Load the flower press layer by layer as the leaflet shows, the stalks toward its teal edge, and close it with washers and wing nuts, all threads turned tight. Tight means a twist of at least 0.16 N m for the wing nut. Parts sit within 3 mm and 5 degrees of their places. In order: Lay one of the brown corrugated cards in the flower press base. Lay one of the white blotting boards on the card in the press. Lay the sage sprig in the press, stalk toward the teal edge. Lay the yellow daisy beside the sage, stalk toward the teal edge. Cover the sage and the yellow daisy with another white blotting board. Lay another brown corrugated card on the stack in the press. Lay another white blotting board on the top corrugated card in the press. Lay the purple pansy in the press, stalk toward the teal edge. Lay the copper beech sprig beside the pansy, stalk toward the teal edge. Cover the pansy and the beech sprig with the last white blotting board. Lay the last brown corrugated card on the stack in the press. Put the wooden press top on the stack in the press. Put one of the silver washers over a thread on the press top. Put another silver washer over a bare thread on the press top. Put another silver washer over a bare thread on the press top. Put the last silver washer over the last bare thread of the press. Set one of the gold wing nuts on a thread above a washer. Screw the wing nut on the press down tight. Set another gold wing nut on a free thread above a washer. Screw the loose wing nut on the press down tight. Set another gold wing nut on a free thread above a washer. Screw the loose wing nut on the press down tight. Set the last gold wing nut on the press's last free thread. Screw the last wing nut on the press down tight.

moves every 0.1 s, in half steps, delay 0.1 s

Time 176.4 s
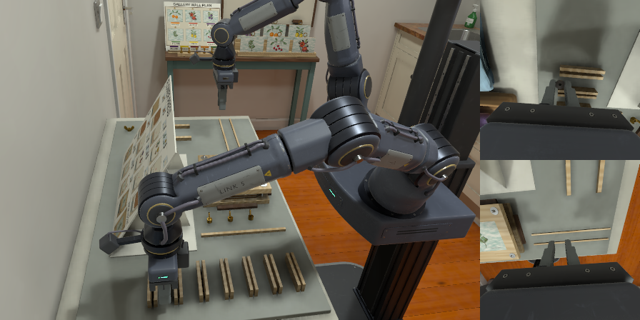C532 R493626531500600501481500598020e558526516 L475652370500600500482500598017e547568387

L556450561
R503498501 L571454581
L576460590e557424516
L570468596501500497500
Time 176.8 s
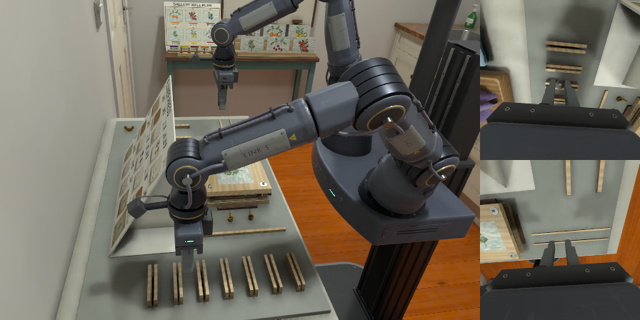C532 R493626531500600500481500598020e558526516 L486642383499600499482500598017e556553390

L560474602
L548482610
L539488616
L532494620
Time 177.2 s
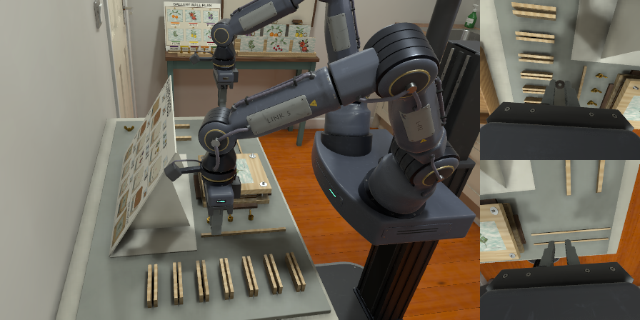C532 R493626531500600500481500598020e558526516 L497638402500600500482500598017e565541396

L524496621
L513498621
L498500613
L472500612
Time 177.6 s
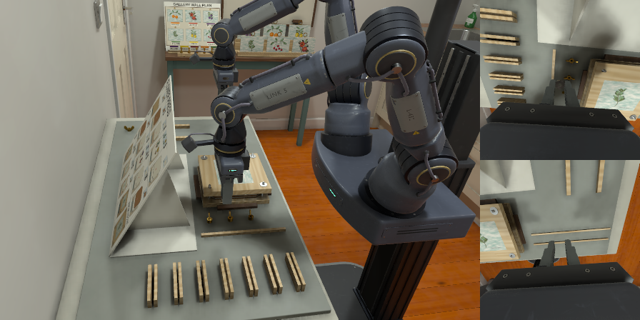C532 R493626531500600500481500598020e558526516 L501637430500600500482500598017e564537405

L451498602
L452498579e448532540
L463498556
L482500526
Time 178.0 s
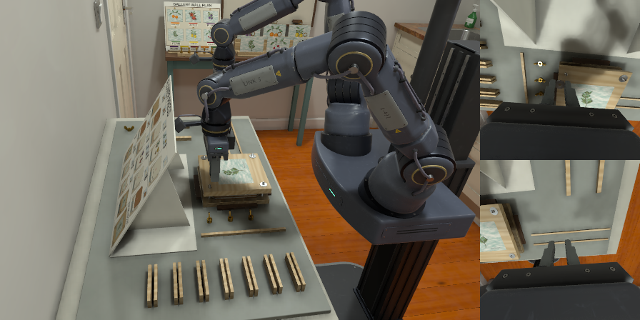C532 R493626531500600500481500598020e558526516 L492637449501600500482500598017e554541415

L495498510
L500498500
hold
hold
hold
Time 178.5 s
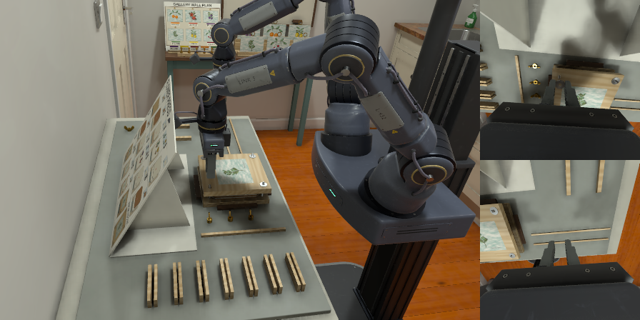C532 R493626531500600500481500598020e558526516 L490637451500600500482500598017e552543417

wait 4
L502502499
L502504499
L502506499
L502508499
L502510499
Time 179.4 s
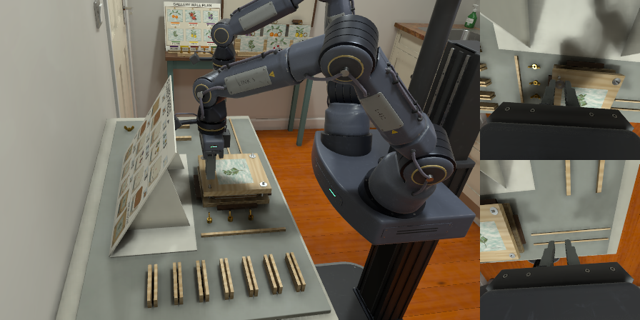C532 R493626531500600500481500598020e558526516 L490638451500600500482500598017e551543417

L501510497
L501510497
L502510499
L503510501
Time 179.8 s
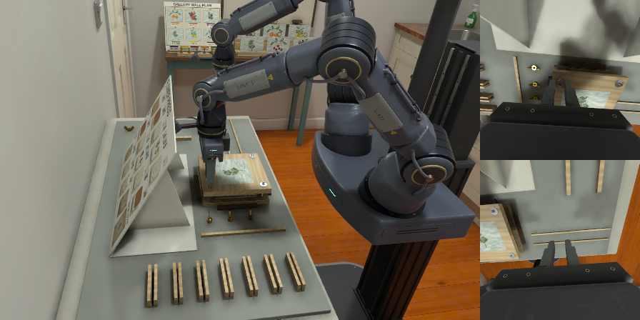C532 R493626531500600500481500598020e558526516 L490640451500600500482500598017e550544417

L502508499
L502510499
L502510499
L502510499
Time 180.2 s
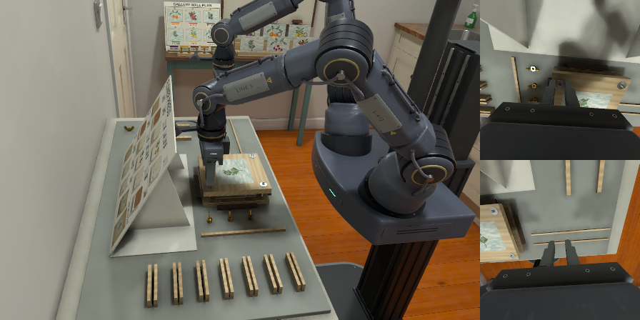C532 R493626531500600500481500598020e558526516 L490643451500600500482500598017e549545417

L502508499
L503506501
L503504501
L502504499
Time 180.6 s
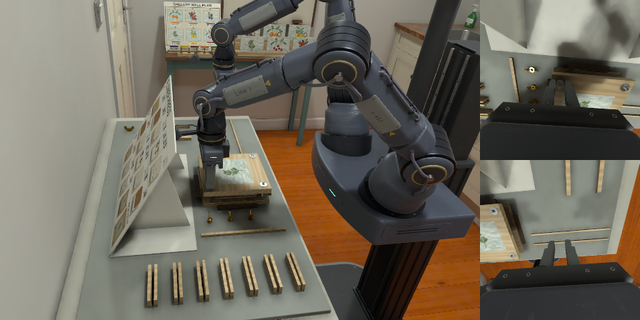C532 R493626531500600500481500598020e558526516 L490645451500600500482500598017e549546417

L502508499
L502508499
L503506501500500500510
L502502499500500500508
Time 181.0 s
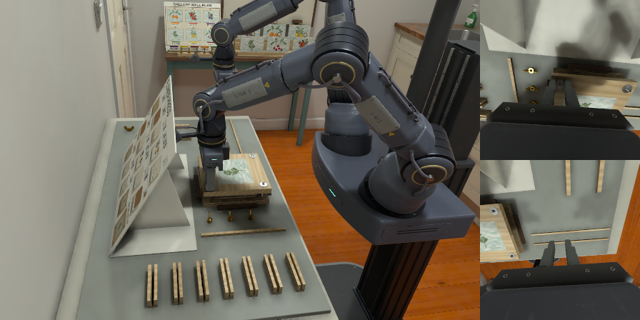C532 R493626531500600500481500598020e558526516 L490646451500600500482500598017e548546418

hold
L502498499
hold
hold
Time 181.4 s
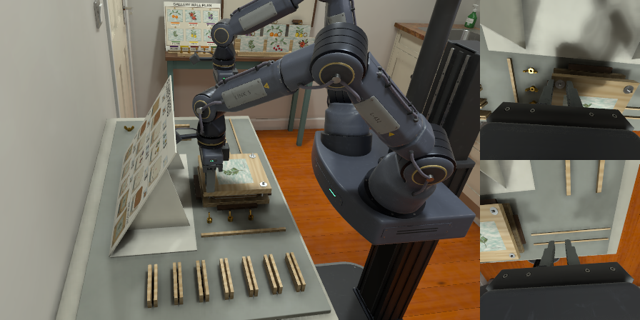C532 R493626531500600500481500598020e558526516 L490647451501600500482500598027e548547418

hold
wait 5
L503476497501504502500
L504456494501510502492
L505460483500532500500
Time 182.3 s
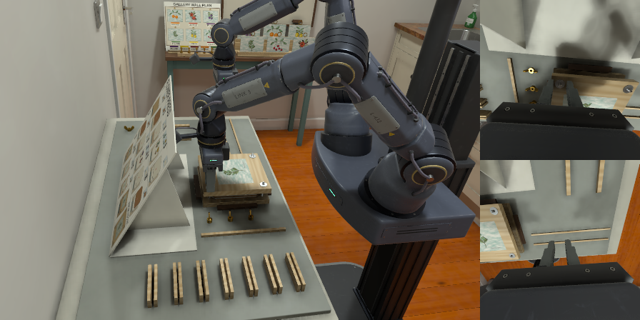C532 R493626531500600500481500598020e558526516 L490645450500600500483500598025e549546417

L504480471499556498500
L503492461500572500500
L505498460500576500500
L506502462500578500500
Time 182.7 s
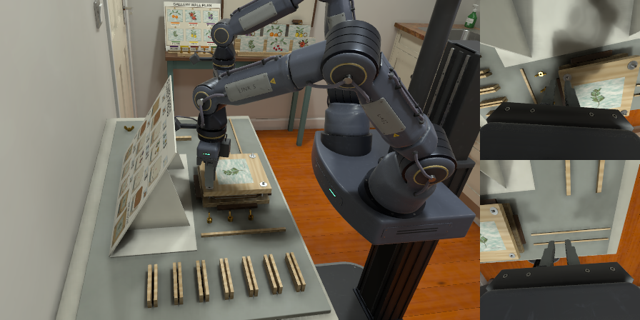C532 R493626531500600500481500598020e558526516 L491640445500600500518500598017e552545412

L504504463500578500500
L505510466500578500500
L504516471501578502500
L504524475501578502500e496526465
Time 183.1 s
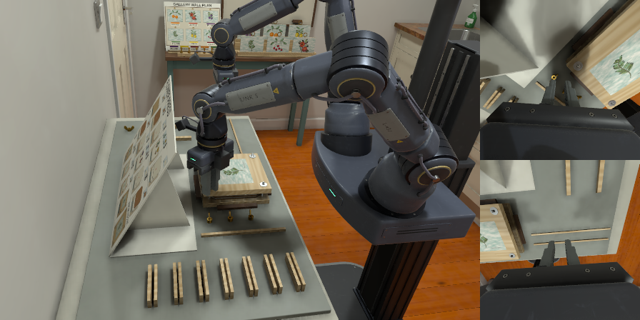C532 R493626531500600500481500598020e558526516 L491641437500600500568500573017e553547404

L505528479498574501500e493528469
L503526484498562501500
L502520489500548500500
L502510495500526500500
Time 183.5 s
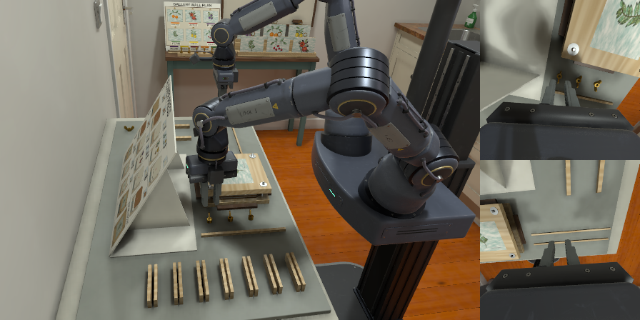C532 R493626531500600500481500598020e558526516 L492647433500600500596500529017e552552398

hold
hold
hold
hold
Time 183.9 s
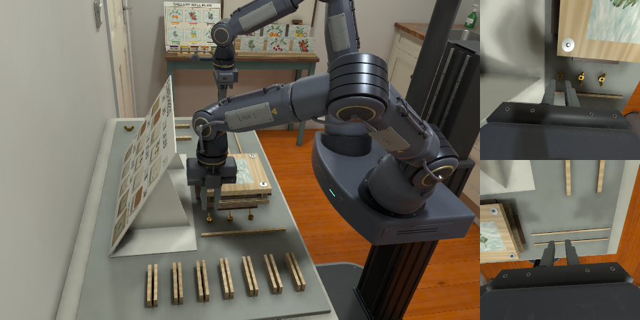C532 R493626531500600500481500598020e558526516 L492648432500600500598500518017e552553396

L503508501
L501518502
L501530504
L501534502
L503530501
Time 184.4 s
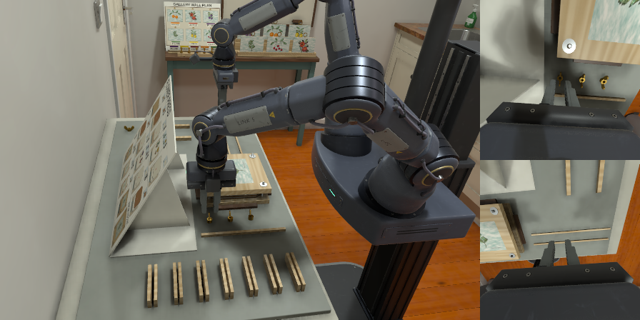C532 R493626531500600500481500598020e558526516 L492652432500600500598500518017e550554397

L503520501
L503512501
L502506499
L502502499
